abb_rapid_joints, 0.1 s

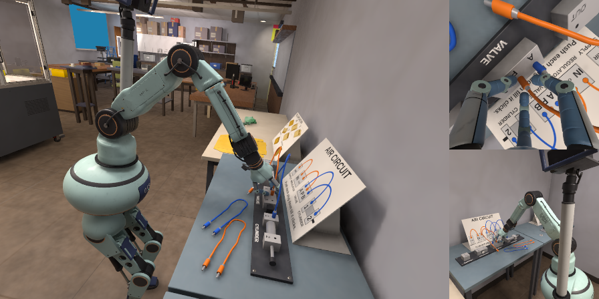R joints 15 36 102 80 17 -100, 619 -98 76, 57 12 -81, 80 16 58, 30, tips 0 -22 146, 20 11 147, -20 12 147. Torso joints 291. Base. Camera 351 -835 572, 7 91 -41, 99 -3 10
MoveAbsJ [14.5,35.8,101.9,80.3,16.6,-100.4], vmax, fine, tool0;
g_MoveTo 29.7;
Set_thumb [0.0,-22.4,146.3];
Set_index [20.1,11.3,146.7];
Set_middle [-19.8,11.9,146.9];
Set_torso [291.4];
Set_base [0.0,0.0,0.0];

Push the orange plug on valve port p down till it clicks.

MoveAbsJ [14.7,35.1,102.4,78.8,16.6,-99.0], vmax, fine, tool0;
g_MoveTo 32.9;
Set_thumb [0.0,-27.5,147.9];
Set_index [20.3,11.7,146.9];
Set_middle [-19.6,12.0,147.0];
